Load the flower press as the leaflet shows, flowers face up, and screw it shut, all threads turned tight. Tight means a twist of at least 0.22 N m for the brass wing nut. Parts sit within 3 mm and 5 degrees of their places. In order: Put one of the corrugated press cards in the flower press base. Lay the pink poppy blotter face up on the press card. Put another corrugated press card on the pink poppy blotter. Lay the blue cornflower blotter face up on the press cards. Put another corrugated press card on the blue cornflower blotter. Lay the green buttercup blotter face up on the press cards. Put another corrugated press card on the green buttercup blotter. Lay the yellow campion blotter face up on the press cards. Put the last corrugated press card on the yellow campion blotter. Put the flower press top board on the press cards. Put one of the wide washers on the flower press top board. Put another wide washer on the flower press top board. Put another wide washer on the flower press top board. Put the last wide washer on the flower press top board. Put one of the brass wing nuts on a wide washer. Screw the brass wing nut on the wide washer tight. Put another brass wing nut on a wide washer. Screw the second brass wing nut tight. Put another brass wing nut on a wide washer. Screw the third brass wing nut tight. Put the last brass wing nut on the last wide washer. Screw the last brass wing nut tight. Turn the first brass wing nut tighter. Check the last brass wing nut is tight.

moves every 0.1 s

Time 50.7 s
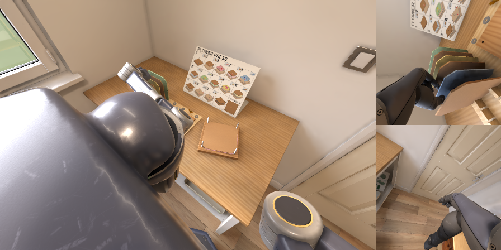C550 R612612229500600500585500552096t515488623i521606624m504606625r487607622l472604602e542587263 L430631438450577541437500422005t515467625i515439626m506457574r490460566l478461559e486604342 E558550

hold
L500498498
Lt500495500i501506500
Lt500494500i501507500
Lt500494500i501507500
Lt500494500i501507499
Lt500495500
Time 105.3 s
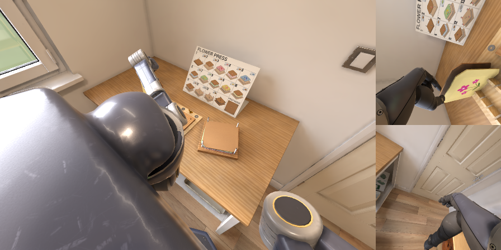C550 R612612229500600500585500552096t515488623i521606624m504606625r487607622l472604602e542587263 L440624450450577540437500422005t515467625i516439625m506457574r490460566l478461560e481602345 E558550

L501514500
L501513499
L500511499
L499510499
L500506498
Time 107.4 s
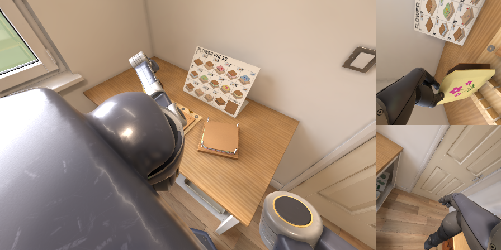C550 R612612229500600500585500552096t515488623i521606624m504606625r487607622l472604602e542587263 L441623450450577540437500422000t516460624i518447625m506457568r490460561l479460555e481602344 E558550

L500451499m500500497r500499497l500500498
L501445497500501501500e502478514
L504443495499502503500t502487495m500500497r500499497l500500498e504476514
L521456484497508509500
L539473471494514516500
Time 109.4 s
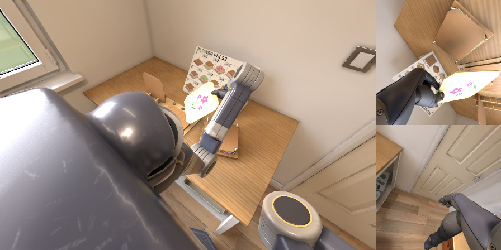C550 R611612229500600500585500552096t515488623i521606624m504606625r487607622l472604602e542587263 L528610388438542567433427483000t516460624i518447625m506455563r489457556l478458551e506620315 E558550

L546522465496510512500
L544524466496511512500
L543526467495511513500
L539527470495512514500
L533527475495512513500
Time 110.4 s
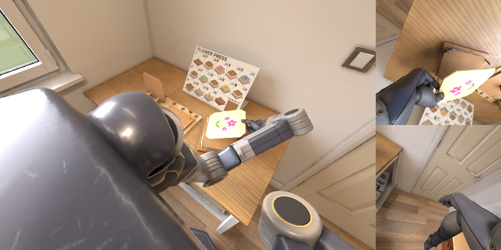C550 R611612229500600500585500552096t515488623i521606624m504606625r487607622l472604602e542587263 L558631366448530580462408510000t517460624i518447625m506455563r489457556l478458551e513621306 E558550

hold
L501513499502500503500
L504528499504499505500
L504534499504499505500t503487495
L503534499503500504500
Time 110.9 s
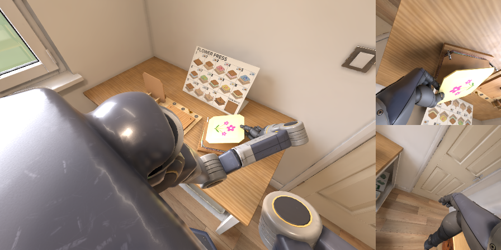C550 R611612229500600500585500552096t515488623i521606624m504606625r487607622l472604602e542587263 L560643366446523581468405505000t517460624i518447625m506455563r489457556l478458551e512621305 E558550

L498529500502500503500
L493521501502500503500
L491515501501500504500
L491511501501500505500
L495510501502500506500
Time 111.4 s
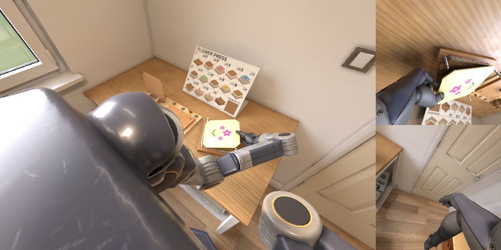C550 R611612229500600500585500552096t515488623i521606624m504606625r487607622l472604602e542587263 L557653367444515582476403502000t517460624i518448625m506455563r489457556l478458551e510623304 E558550

L498511499502500506500
L499511498501500506500
L499509498501500505500
L499505498500500503500
L498502499
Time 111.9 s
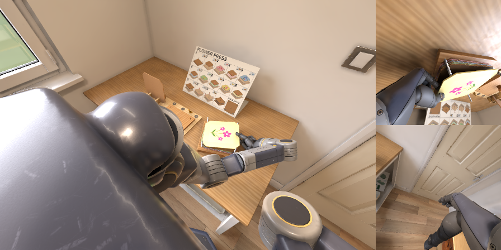C550 R611612229500600500585500552096t515488623i521606624m504606625r487607622l472604602e542587263 L558657367443509582485401500000t516461624i518448625m506455563r489457556l478458551e513621305 E558550

hold
hold
Lt503489496i500509496
Lt501496499i500503499
Lt500501500i500499500
Lt500502500i500498500
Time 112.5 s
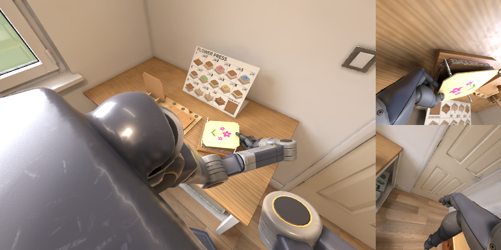C550 R611612229500600500585500552096t515488623i521606624m504606625r487607622l472604602e542587263 L558657367443509582485401500000t516462624i518447625m506455563r489457556l478458551e513621305 E558550

Lt500503500i500497500
Lt500504500i500496500
Lt501503500
Li500496500m500501502r500501502l500501501
hold
Li500496501
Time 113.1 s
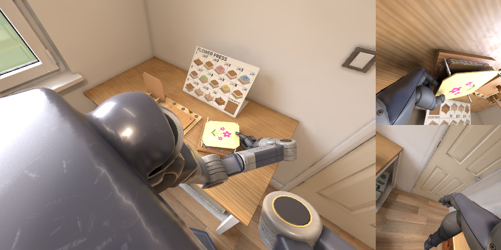C550 R611612229500600500585500552096t515488623i521606624m504606625r487607622l472604602e542587263 L557657367443509582485401500002t517466624i518444624m506455564r490458556l478459551e513621305 E558550

L500500499i499495501l501500501
L506500497t499500500
L512500496i499495501
L514499496m500500501
L512499496i499500500m500500502r500501504l501502502
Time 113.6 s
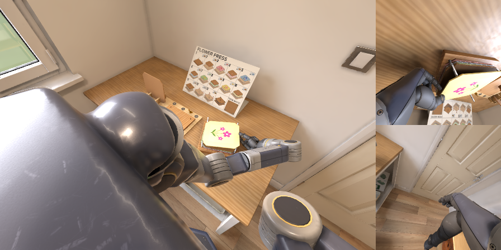C550 R611612229500600500585500552096t515488623i521606624m504606625r487607622l472604602e542587263 L561657366443509582485401500004t516466624i517439625m506456565r490458558l478459552e517618305 E558550

L506499497t499501500m500503504l501503503
Lm500503505l500501505
Li499501500m500502504r500500502l500500504
Li499500500r500500502
Lm500500502r500500502
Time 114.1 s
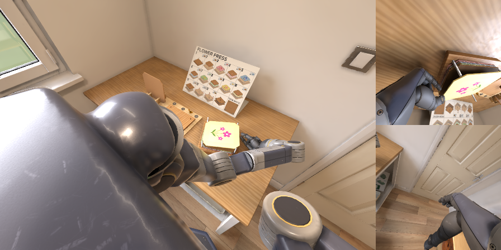C550 R611612229500600500585500552096t515488623i521606624m504606625r487607622l472604602e542587263 L564657365443509582485401500003t515467624i516439626m506458570r490459563l478461558e519617305 E558550

L499499500496498503500r500500502l501500502
L497498501491497505500m500499502r500500502
L494498502491498505500
L490499502494498503500r500500501
L487500502m500499501r500501501
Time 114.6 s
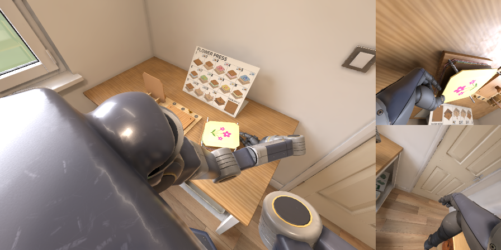C550 R611612229500600500585500552096t515488623i521606624m504606625r487607622l472604602e541587263 L561657366440514578491401511004t515467624i515439626m507458572r490459565l479461559e521614307 E558550

L486500502m500499501
L491500500m500499501
Lm500499501
L499500500500500501500
hold
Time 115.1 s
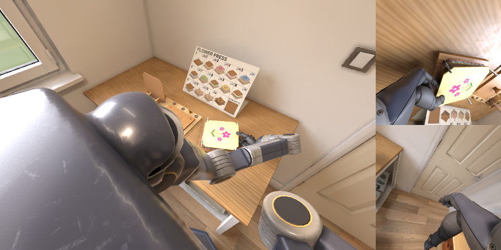C550 R611612229500600500585500552096t515488623i521606624m504606625r487607622l472604602e542587263 L558657367439514578492401512004t515467624i516440625m507456574r490460566l479461559e518617307 E558550

hold
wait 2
Lt500496500i501504500
hold
Lt500495500i501505500
L499499499t500496500i500505500
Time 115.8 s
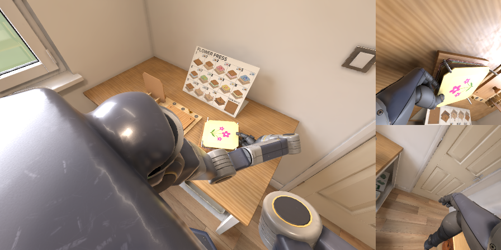C550 R611612229500600500585500552096t515488623i521606624m504606625r487607622l472604602e542587263 L558657367439514578492401512000t515464624i516443626m507456574r490460566l479461559e519617307 E558550

Lt500496500i500505500
Lt500496500i501505500
Lt500499500i500502500
Lt500494498i501507497m500500499r500500499l500500499
Lt501489496i502512495m500500497r500500497l500500497
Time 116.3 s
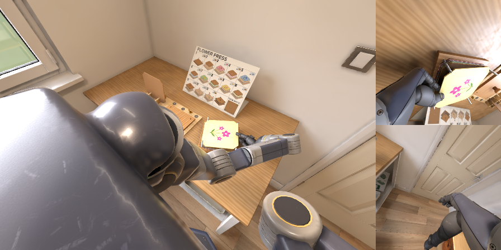C550 R611612229500600500585500552096t515488623i521606624m504606625r487607622l472604602e542587263 L558657367439514578492401512000t515462625i516447626m507456574r490460566l479461559e519617307 E558550

Lt502485494i503514494
Lt502484494i502511495m500500497r500500497l501499497
L500493499t501484494i501510495m500500497r500500497l501499497
L502483498i501509495m500500497
L503474500502501498500m500500497r500500497l500500498
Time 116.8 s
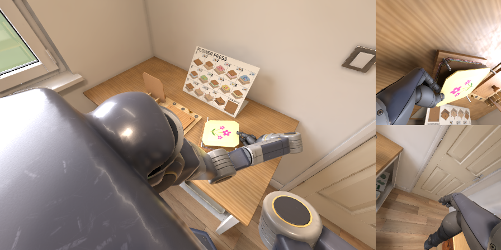C550 R611612229500600500585500552096t515488623i521606624m504606625r487607622l472604602e542587263 L558654366439514578492401512000t515462625i517449625m507456569r490460561l479460555e519616307 E558550

L503467503505502496500i502510495m500500497r500499497l500500498
L500458506507504493500
L498448510510506490500i502513495m500500497r500499498l500499498
L491443511510507486500e484510499
L482441510508508482500
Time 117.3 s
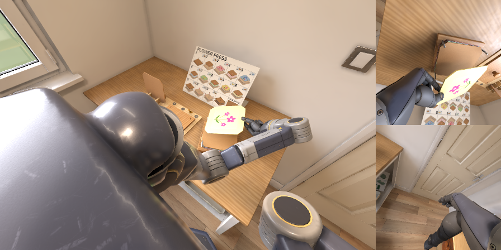C550 R611612229500600500585500552096t515488623i521606624m504606625r487607622l472604602e542587263 L558629371449513585475403500000t515460624i516447625m507456565r490459558l478459552e513620307 E558550

L482457507501505480500m500499498r500499499l500499499
L490484502491500481500
L501503500485496485500
L509510499486495491500r499499499
L510509498491496496500
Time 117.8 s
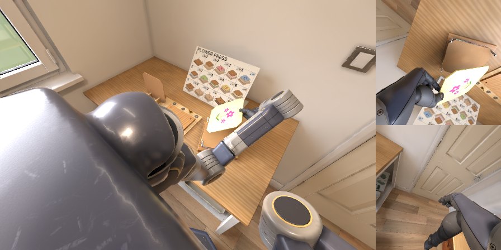C550 R611612229500600500585500552096t515488623i521606624m504606625r487607622l472604602e542587263 L556622373457540581447416513000t515460624i516447625m507455563r490458557l478458551e512620309 E558550

hold
hold
hold
L499500499500500500500
L498506496500500501500
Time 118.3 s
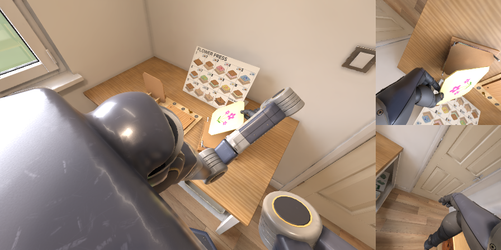C550 R611612229500600500585500552096t515488623i521606624m504606625r487607622l472604602e542587263 L557623372456543579446417515000t515460624i516447625m507455563r489458556l478458551e513620309 E558550

L494517490501499504500
L492526486502499506500
L492530488501500505500
L492527493501500504500
L491521498501500503500
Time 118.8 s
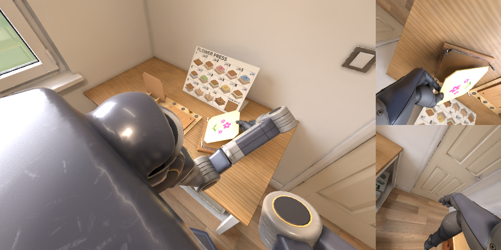C550 R611612229500600500585500552096t515488623i521606624m504606625r487607622l472604602e542587263 L553637368451538579453413513000t515460624i516447625m507455563r489458556l478458551e506625304 E558550

L494517500
L501518499499500498500
L506520498499500497500
L506521498499500497500
L505521499
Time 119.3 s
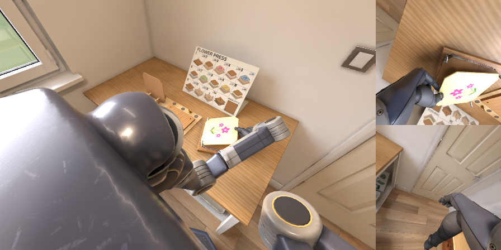C550 R611612229500600500585500552096t515488623i521606624m504606625r487607622l472604602e542587264 L555647367452539579451414513000t514460624i516447625m507455563r489458556l478458551e503626302 E558550

L504519499
L503518499500500499500t504488496
L502517499
L501512500
L499505500
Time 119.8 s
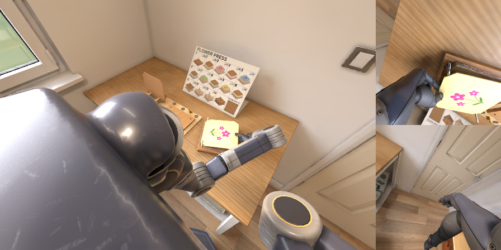C550 R611612229500600500585500552096t515488623i521606624m504606625r487607622l472604602e542587263 L557657366453540579450414513000t514459623i516447626m507455563r489458556l478458551e503627301 E558550

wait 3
Lt502494498i501507498
Lt500501500i500501500
Lt500502500i500499500
Lt500503500i500498499
Lt501504500i500497499
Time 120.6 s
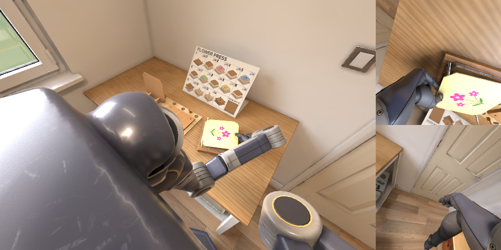C550 R611612229500600500585500552096t515488623i521606624m504606625r487607622l472604602e542587263 L557657366453540579450415513000t513461624i516445626m507455563r489458556l478458551e502627301 E558550

Lt501506500i499494499m500500502r500501502l500501501
L500499499t501505501m500500504r501503503l500500503
Lm500501504r500502506l500501504
L504499498i500499501m500501507r500501504l501503504
L510499496r500500503l501502505
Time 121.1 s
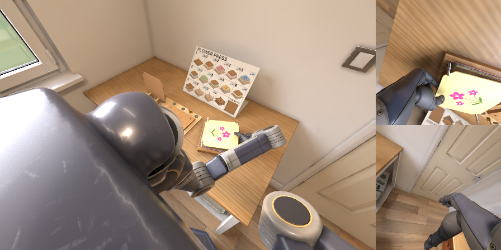C550 R611612229500600500585500552096t515488623i521606624m504606625r487607622l472604602e542587263 L558657366453540579450415513005t514467624i515438625m507456568r490460561l478460555e503627301 E558550

L514499495m499499504r500500502
L513499496m499500502r500500502
L509499497m500500502r500500502l500500502
Lr500500502
Lm500500502r500500502
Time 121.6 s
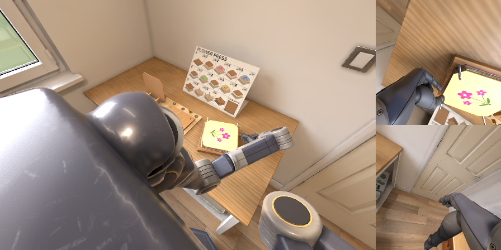C550 R611612229500600500585500552096t515488623i521606624m504606625r487607622l472604602e542587263 L563657365453540579450415513005t514467624i516439626m506456573r490460564l478461559e507625302 E558550

Ll501500500
hold
L501492499
L504479498
L505465499501499499500
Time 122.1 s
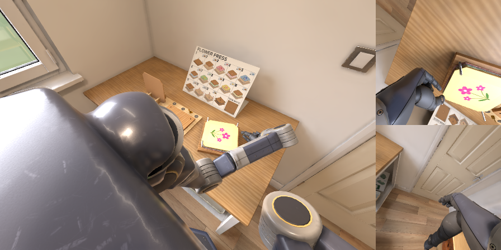C550 R611612229500600500585500552096t515488623i521606624m504606625r487607622l472604602e542587263 L564653364453540579450415513005t515467624i516439626m506456574r490460566l479461560e508624302 E558550

L501453502501497497500
L489452511502493493500
L472460523504488489500
L459468531505485487500
L453474534505486487500
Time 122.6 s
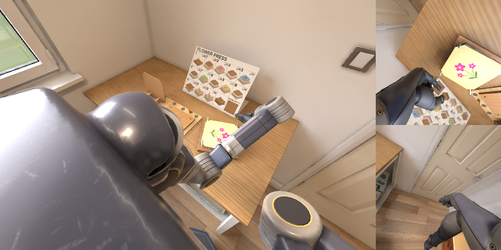C550 R611612229500600500585500552096t515488623i521606624m504606625r487607622l472604602e542587263 L551629375447545572434425497005t515467624i516439626m506456574r490460566l479461559e508623306 E558550

L452478534504488489500
L452481534504489490500
L452483535504490490500
L452484535504490491500
L451485535504490491500
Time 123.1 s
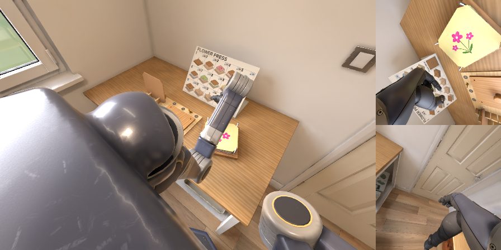C550 R611612229500600500585500552096t515488623i521606624m504606625r487607622l472604602e542587263 L525620395442551563423440478005t515467624i516439626m506456574r490460566l479461559e502624311 E558550

L451487536503491491500
L451489536503491491500
L450490535504491491500
L450491535504491491500
L450492535503491491500e496489521
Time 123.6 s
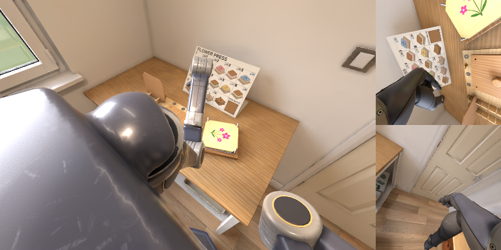C550 R611612229500600500585500552096t515488623i521606624m504606625r487607622l472604602e542587263 L497615416441558556419456461005t515467624i516439626m506456574r490460566l479461559e497620321 E558550

L450493535504491491500
L451495535504490491500
L450497535504490491500
L450498536504490490500
L450500536504489489500
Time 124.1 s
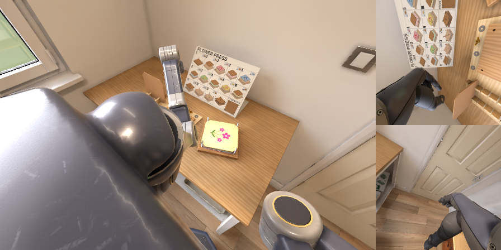C550 R611612229500600500585500552096t515488623i521606624m504606625r487607622l472604602e542587263 L470614436443566548422474443005t515467624i516439626m506456574r490460566l479461559e492612334 E558550

L450503535505489489500
L453506533505488488500
L456510531505487487500
L465512525505488488500
L475512517504490491500
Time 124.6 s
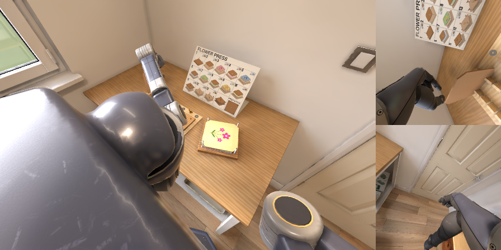C550 R612612229500600500585500552096t515488623i521606624m504606625r487607622l472604602e543587263 L447620453449575541434496425005t515467624i516439626m506456574r490460566l479461559e481601345 E558550

L486508509503494494500
L496503502
L500499499
L501499498500500500500
hold
hold
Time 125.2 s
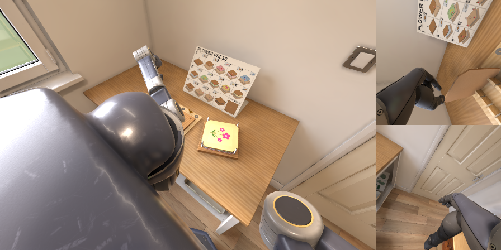C550 R612612229500600500585500552096t515488623i521606624m504606625r487607622l472604602e542587263 L444621455450577540437500422005t515467624i516439626m506456574r490460566l479461559e479599347 E558550

hold
hold
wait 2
L500506499
L500514499
L500515499501499500500
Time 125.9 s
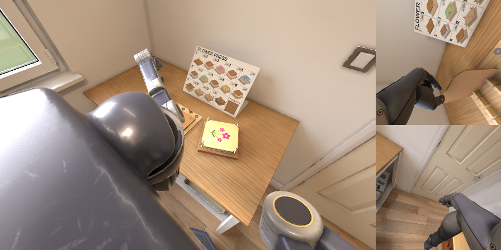C550 R612612229500600500585500552096t515488623i521606624m504606625r487607622l472604602e543587263 L444625455450577540437500422005t515467624i516439626m506456574r490460566l479461559e479600346 E558550

L500512498
L501511498500500500500
L500510498
L499506498
hold
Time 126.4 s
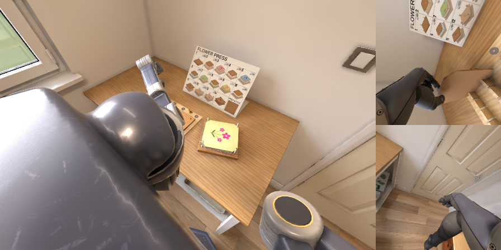C550 R612612229500600500585500552096t515488623i521606624m504606625r487607622l472604602e543587263 L445631455450576540438500422005t515467624i516439626m506456574r490460566l479461559e479602345 E558550

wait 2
Lt500495500i500506500
hold
Lt501495500i501507500
Lt500495500i501507499
Lt500495500
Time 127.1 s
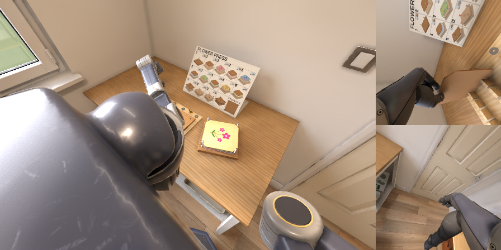C550 R612612229500600500585500552096t515488623i521606624m504606625r487607622l472604602e543587263 L445631455450576540438500422000t515462625i516445626m506456574r490460566l479461559e479602345 E558550

Lt501497499
Lt501492497i501509497m500500498r500499499l500500499
Lt502487494i503515494m500500497r500500497l500500497
Lt502485494i503516493m500500497l501500497
L500491499i503516494m500500497r500500497
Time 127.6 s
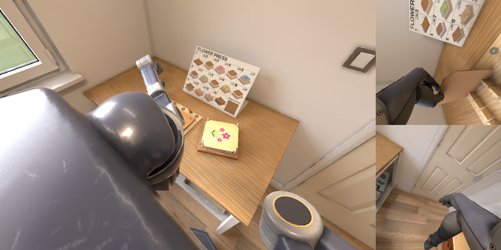C550 R612612229500600500585500552096t515488623i521606624m504606625r487607622l472604602e543587263 L445631455450576540438500422000t515461624i517448626m506456572r490460563l479461557e479602345 E558550

L500478499i502515494m500500497r500500497l501499497e503492506
L502465497500501501500t501485495m500500497e505489507
L506457494499503503500m500500497r500500497e505489507
L517458485498508507500m500500497r500499497l500500498
L533467474496513512500
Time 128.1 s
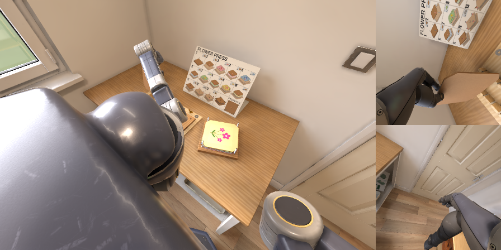C550 R612612229500600500585500552096t515488623i521606624m504606625r487607622l472604602e543587263 L448613452448574543433496426000t515461624i517448626m506456567r490460559l479460554e482599347 E558550

L545477466495515514500m500500497r500499498l500500498
L550484463495515514500
L551489462495514512500
L550493461495512511500m500499498r500499499l500499499
L550496461496511511500
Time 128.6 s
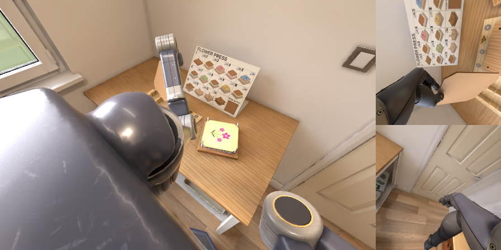C550 R611612229500600500585500552096t515488623i521606624m504606625r487607622l472604602e542587263 L474604433444564552420472447000t515461624i517448626m506456564r490459557l479460552e492609337 E558550

L551498461496511510500e519514480
L551500461496511510500r499499499l500499499e518511480
L551502461496510510500
L551503462496510510500
L550504462496510509500
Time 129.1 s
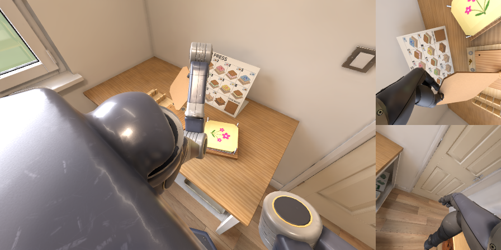C550 R611612229500600500585500552096t515488623i521606624m504606625r487607622l472604602e542587263 L500604415443557559418455465000t515461624i517448626m506455563r490458556l478458551e500616326 E558550

L550506462496510509500
L550508461496511510500
L549509462496511510500
L549510462496511510500
L549513462496511510500
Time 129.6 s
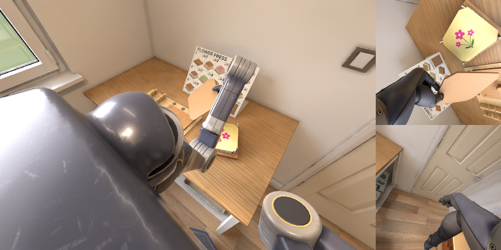C550 R611612229500600500585500552096t515488623i521606624m504606625r487607622l472604602e542587263 L530609392446550568424436487000t515461624i517448626m506455563r490458556l478458551e506619317 E558550

L548516463496512511500
L544519465496513512500
L540522468496514513500
L532521475496513511500
L522518482496510509500
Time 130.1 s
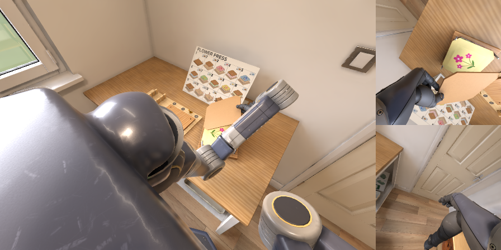C550 R611612229500600500585500552096t515488623i521606624m504606625r487607622l472604602e542587263 L554620375453544577441420509000t515461624i517448626m506455563r490458556l478458551e511619312 E558550

L512512489497507505500
L504505495499503502500
Lt503485494r500499500
hold
hold
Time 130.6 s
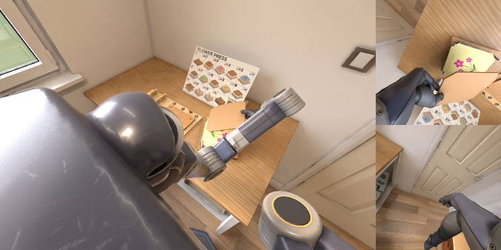C550 R611612229500600500585500552096t515488623i521606624m504606625r487607622l472604602e542587263 L557623372455543578446417514000t515461624i517448626m506455563r490457556l478458551e512619311 E558550

hold
L495510493500500496500
L490522487500499493500
L490528488500499494500
L492528492500499496500
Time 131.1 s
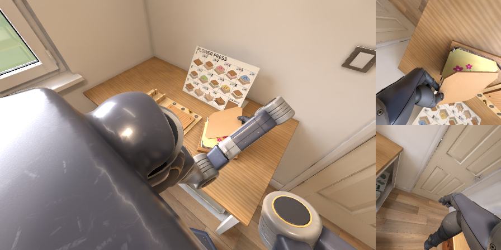C550 R611612229500600500585500552096t515488623i521606624m504606625r487607622l472604602e542587263 L555631369458546578440422514000t515461624i517448626m506455563r490457556l478458551e505625306 E558550

L492523496500499499500
L492518500501500502500
L498517500
L505519497501500502500
L507520496
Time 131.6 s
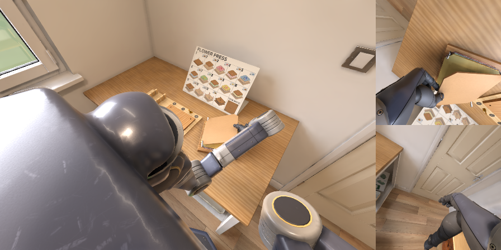C550 R611612229500600500585500552096t515488623i521606624m504606625r487607622l472604602e542587263 L553643368456545578441420513000t515461624i517448626m506455563r490457556l478458551e500627302 E558550

L507520497500500501500
L506519498500500501500
L505518498
L504517498
L503514498
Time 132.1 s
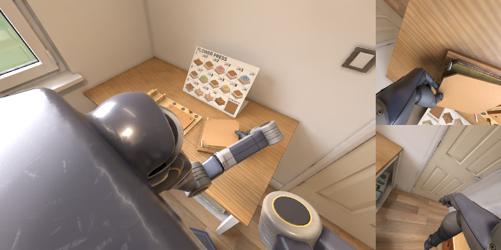C550 R611612229500600500585500552096t515488623i521606624m504606625r487607622l472604602e542587263 L557654367455544578442419512000t514460624i517447626m506455563r490457556l478458551e500628301 E558550

L501508498t505486495
hold
hold
hold
Lt503493498i501508498
L499500500500500500500t499500500i500501500
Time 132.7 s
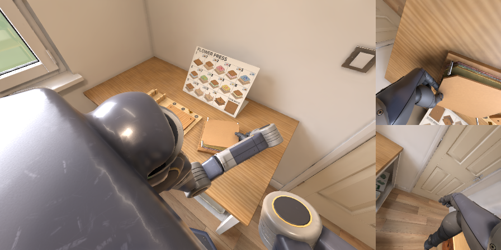C550 R611612229500600500585500552096t515488623i521606624m504606625r487607622l472604602e542587263 L557656367456544578442419512000t513460624i517447626m506455563r490457556l478458551e500628301 E558550

Lt500502500i500499500
Lt501502500i500497500
Lt501503500i499494501
Lt501504500i498488500m500501503r500501502l500501501
L499499499t502505500i498487500m500501507r500500504l501503503
